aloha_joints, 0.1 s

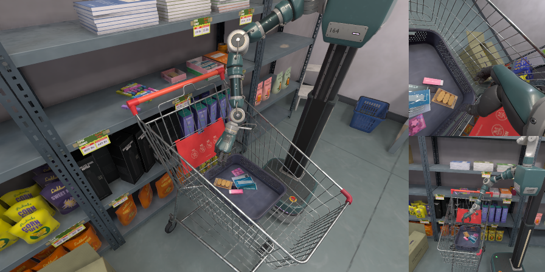R joints 57 34 -122 67 -7 -24 105, 546 -198 762, 6 -10 -99, 96 29 3, 62, tips 15 8 124, 24 86 126, 7 85 125, -10 40 66, -22 39 59. Torso joints 885. Camera 1111 200 1495, -55 -52 -65, -68 73 -1
[1.003, 0.594, -2.125, 1.164, -0.130, -0.416, 1.837, 0.65, 0.015, 0.008, 0.124, 0.024, 0.086, 0.126, 0.007, 0.085, 0.125, -0.010, 0.040, 0.066, -0.022, 0.039, 0.059, 0.885]

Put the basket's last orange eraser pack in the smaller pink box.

[1.005, 0.595, -2.126, 1.166, -0.129, -0.416, 1.837, 0.65, 0.015, 0.008, 0.124, 0.024, 0.086, 0.126, 0.007, 0.085, 0.125, -0.010, 0.040, 0.066, -0.021, 0.039, 0.059, 0.881]
